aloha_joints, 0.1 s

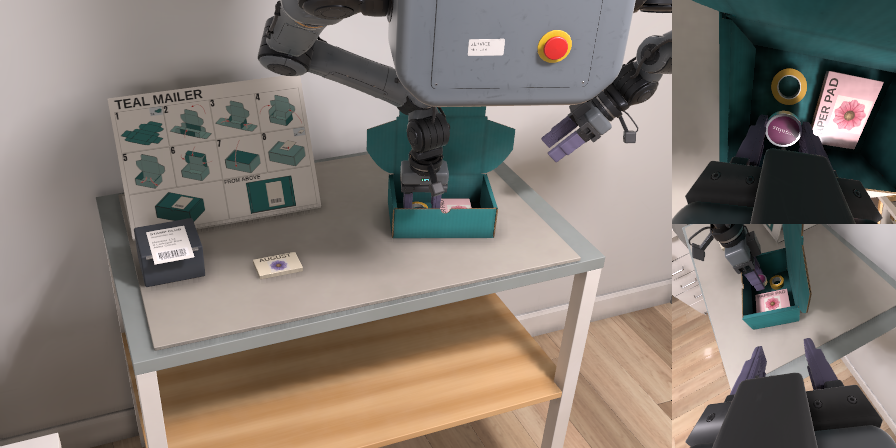R joints 75 65 -122 102 -20 22 37, 384 -235 176, 3 71 -71, 100 -4 0, 55. L joints 53 18 -104 91 -59 -42 154, 335 46 49, 14 0 -99, -4 -100 0, 47. Torso joints 686. Base. Camera -1185 290 1016, 84 -3 -55, -4 -100 0
[0.923, 0.311, -1.820, 1.580, -1.029, -0.740, 2.683, 0.50, 1.308, 1.134, -2.124, 1.775, -0.349, 0.392, 0.643, 0.59, 0.686, 0.000, 0.000, 0.000]

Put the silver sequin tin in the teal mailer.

[0.905, 0.305, -1.841, 1.536, -0.967, -0.734, 2.633, 0.39, 1.308, 1.135, -2.124, 1.776, -0.349, 0.393, 0.644, 0.59, 0.686, 0.000, 0.000, 0.000]
